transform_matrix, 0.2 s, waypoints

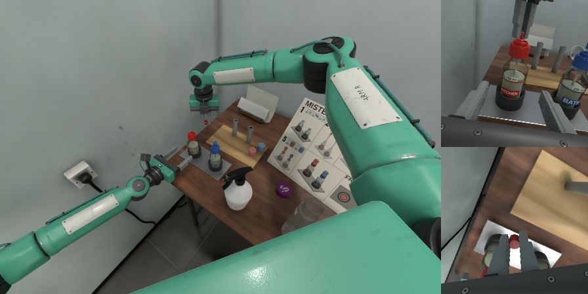R 711 -153 141, 1 -1 -100, -30 -95 1, 14. L 616 -22 82, 58 -80 -13, -81 -59 0, 73. Base. Head -18 49. Camera 130 -24 668, 62 -20 -76, -31 -95 0
right matrix: 0.955 -0.297 0.007 0.711 -0.297 -0.955 -0.008 -0.153 0.009 0.006 -1.000 0.141; gripper: 0.014
left matrix: 0.074 -0.810 0.582 0.616 -0.101 -0.586 -0.804 -0.022 0.992 0.001 -0.125 0.082; gripper: 0.073
base: 0.000 0.000 0.000
head: -0.319 0.861

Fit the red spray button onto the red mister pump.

right matrix: 0.952 -0.305 -0.004 0.692 -0.305 -0.952 -0.004 -0.115 -0.003 0.005 -1.000 0.171; gripper: 0.000
left matrix: 0.074 -0.808 0.584 0.616 -0.105 -0.589 -0.802 -0.021 0.992 -0.002 -0.129 0.082
head: -0.316 0.860
